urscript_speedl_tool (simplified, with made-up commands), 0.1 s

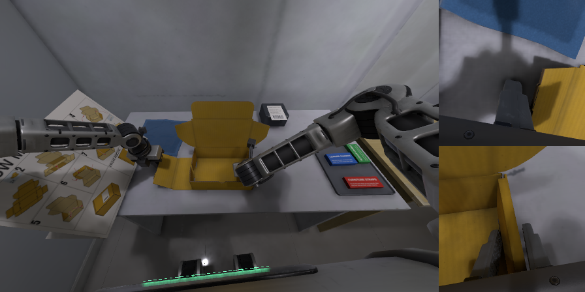R 128 513 323, 23 77 60, 96 -27 -2, 29. L -263 526 333, 6 99 14, 100 -5 -3, 0. Base. Head -5 50. Camera 542, 0 77 64, 100 0 0

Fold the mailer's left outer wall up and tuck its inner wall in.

right: speedl(in_tool([0.000, 0.000, 0.000, 0.00, 0.00, 0.00]), a=5)
right: rq_move(188)
left: speedl(in_tool([-0.009, 0.094, 0.004, -0.17, 0.01, -0.07]), a=5)
left: rq_move(254)
set_base([0.000, 0.000, 0.00])
set_head([0.00, 0.00])
